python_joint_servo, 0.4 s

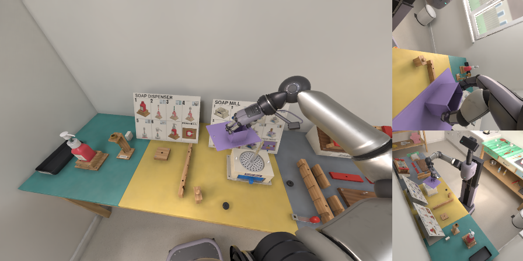R joints 138 81 61 106 -50 -75 -72, 433 -240 336, 32 1 -95, -3 100 0, 52, tips 12 8 105, 20 72 105, 6 72 106, -8 37 47. Torso joints 828. Base. Head -12 46. Camera 130 -19 682, 68 -14 -72, -20 -98 0
arm.servo_j([2.409, 1.408, 1.063, 1.856, -0.877, -1.317, -1.260])
arm.gripper.move(0.052)
arm.move_thumb(0.012, 0.008, 0.105)
arm.move_index(0.020, 0.072, 0.105)
arm.move_middle(0.006, 0.072, 0.106)
arm.move_ring(-0.008, 0.037, 0.047)
torso.move(0.828)
base.move(0.000, 0.000, 0.000)
head.move(-0.202, 0.800)

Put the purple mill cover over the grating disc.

arm.servo_j([2.539, 1.669, 1.133, 1.862, -1.085, -1.504, -1.076])
arm.gripper.move(0.037)
arm.move_thumb(0.016, 0.044, 0.096)
arm.move_index(0.019, 0.052, 0.103)
arm.move_middle(0.005, 0.054, 0.102)
